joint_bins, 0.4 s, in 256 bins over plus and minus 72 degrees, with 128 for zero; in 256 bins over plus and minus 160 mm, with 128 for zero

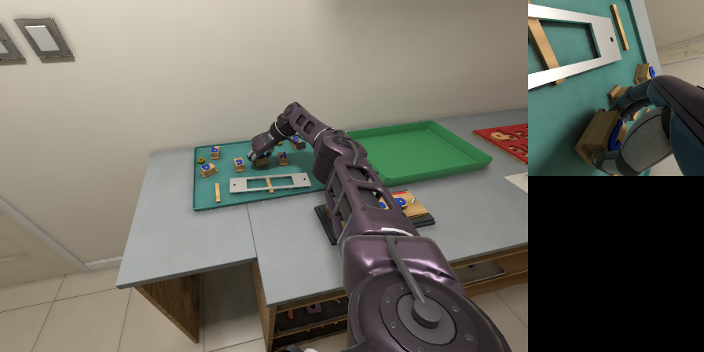R joints 74 47 -72 29 120 -71 -116, 606 -407 39, 39 -11 -91, 20 98 -4, 37, tips 13 15 104, 20 65 105, 6 65 105, -8 34 52, -18 33 47. Torso joints 592. Base. Head -37 43. Camera 118 -53 518, 58 -44 -68, -60 -80 0

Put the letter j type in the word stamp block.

138 134 128 139 122 122 141 72 128 128 128 128 128 128 128 128 128 128 128 126 128 129 126 128 128 128 128 128 128
